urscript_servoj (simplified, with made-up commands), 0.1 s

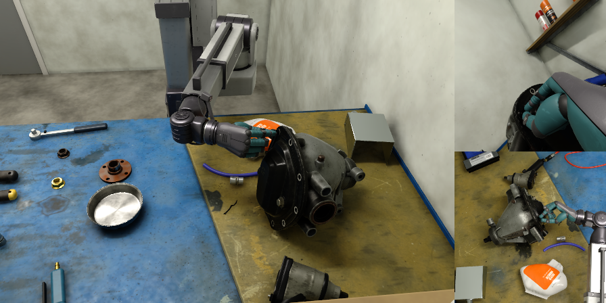R joints 108 92 162 93 -84 -21, 72 -672 1133, 97 18 -18, 23 -91 34, 0, tips 14 40 120, 17 55 121, 6 38 87, -8 32 79, -18 33 70. Torso joints 598. Camera -97 -1334 1703, 6 73 -69, 100 -8 0
servoj([1.8808, 1.6039, 0.162, 1.6232, -1.4583, -0.3660])
rq_move(255)
set_thumb([0.014, 0.040, 0.120])
set_index([0.017, 0.055, 0.121])
set_middle([0.006, 0.038, 0.087])
set_ring([-0.008, 0.032, 0.079])
set_little([-0.018, 0.033, 0.070])
set_torso([0.598])

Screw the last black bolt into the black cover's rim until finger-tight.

servoj([1.8794, 1.6040, 0.161, 1.6235, -1.4576, -0.3657])
rq_move(242)
set_thumb([0.012, 0.032, 0.121])
set_index([0.018, 0.065, 0.123])
set_little([-0.018, 0.033, 0.069])
